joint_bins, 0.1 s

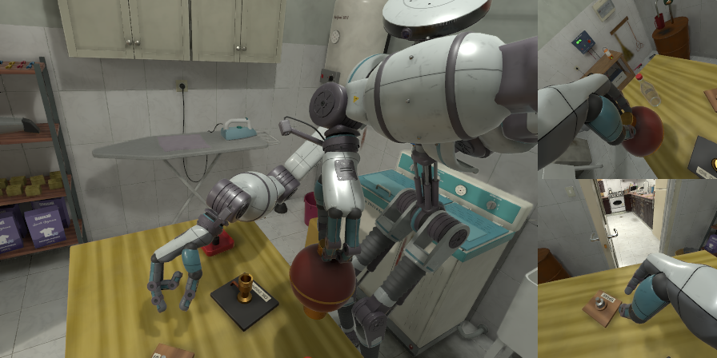R joints 63 4 -47 91 11 -70 80, 787 224 90, 11 60 -79, 97 -24 -5, 12, tips 21 35 153, 23 81 155, 9 54 92. L joints -18 125 42 137 85 -101 150, 509 334 290, -1 1 -100, -17 -99 -1, 27, tips 20 -33 153, 29 -81 155, 5 -80 154. Torso joints 468. Camera 778 709 639, -31 -83 -45, -95 31 9

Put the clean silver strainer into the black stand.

130 123 128 119 128 133 127 27 128 128 128 128 128 128 128 128 128 128 128 128 128 128 128 128 26 128 128 128 128 128 128 128 128 128 128
